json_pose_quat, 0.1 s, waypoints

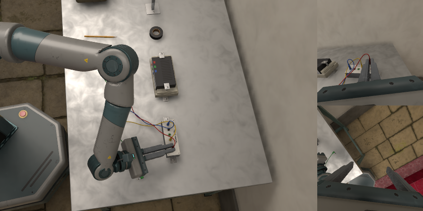R 694 -77 212, 0 0 -100, 0 -100 0, 128. L 725 321 85, 60 74 -29, 78 -63 0, 6. Camera 748 30 1179, -12 35 -93, 85 53 8
{"right": {"position": [0.694, -0.077, 0.212], "rotation": [0.001, 1.000, 0.000, -0.001], "gripper": 0.128}, "left": {"position": [0.725, 0.321, 0.085], "rotation": [0.257, -0.726, -0.346, -0.536], "gripper": 0.006}}

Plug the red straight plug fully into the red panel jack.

{"right": {"position": [0.694, -0.077, 0.213]}, "left": {"position": [0.726, 0.322, 0.073], "rotation": [0.257, -0.722, -0.339, -0.546], "gripper": 0.000}}
